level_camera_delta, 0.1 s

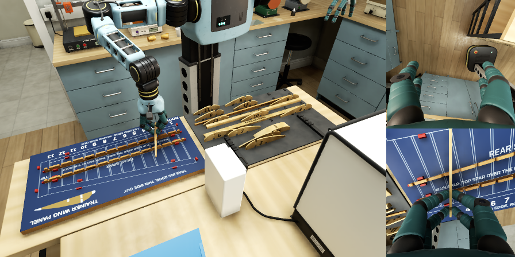R -149 548 635, 0 100 0, -99 0 -12, 0, tips 19 -7 130, 19 7 130, -19 7 130, -19 -8 130. L 669 371 1198, 0 100 0, -83 0 -55, 112, tips 19 66 131, 19 -66 131, -19 -66 131, -19 66 131. Base. Camera 1482, -2 66 75, 100 3 0

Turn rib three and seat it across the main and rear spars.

R504500494500478500500t500511495i500483491m500483491r500517491 L500500500 B500500500
